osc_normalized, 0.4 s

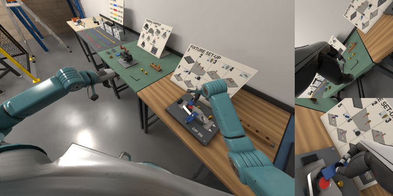R 564 -171 87, 0 1 -100, 99 -14 0, 4, tips 16 33 125, 18 59 125, 7 45 63. L 467 310 192, 41 7 -91, -83 45 -34, 24, tips 15 -20 124, 15 -74 125, 6 -44 74. Base. Camera 112 20 574, 60 16 -78, 26 -97 0

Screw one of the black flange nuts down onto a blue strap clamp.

[-0.006, 0.001, -0.001, -0.004, -0.001, -0.680, 1.00, 0.000, 0.000, 0.000, -0.003, 0.008, 0.006, 0.000, 0.000, 0.000, 0.000, 0.000, 0.000, 0.000, 0.000, 0.000, 0.50, 0.000, 0.000, 0.000, 0.000, 0.000, 0.000, 0.000, 0.000, 0.000, 0.000, 0.000, 0.000]
